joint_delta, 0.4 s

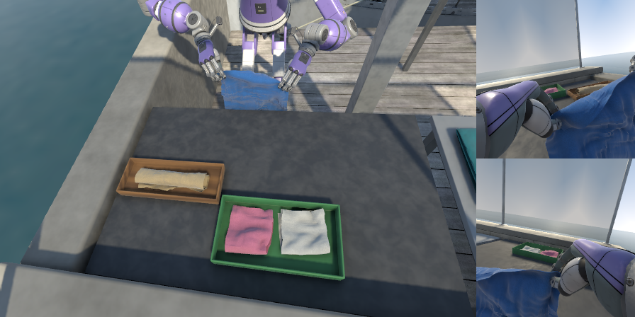R joints 111 61 -89 125 28 -43 96, 555 -96 1006, 32 49 -81, 93 -1 37, 0, tips 15 46 121, 22 56 125, 4 56 124, -13 53 122. L joints 48 41 -17 123 39 -56 43, 548 131 955, 31 -51 -80, -93 1 -37, 0, tips 15 -45 122, 21 -58 125, 4 -59 125, -12 -54 122. Torso joints 396. Base. Camera 1306 142 1647, -51 -16 -85, -14 98 -11

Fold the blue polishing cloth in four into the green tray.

R455459510431383527531500t503515492i498488495m500495498r500500500 L514471478420477594441500t502483492i499512495m500506497r500500500 T499 B500500500
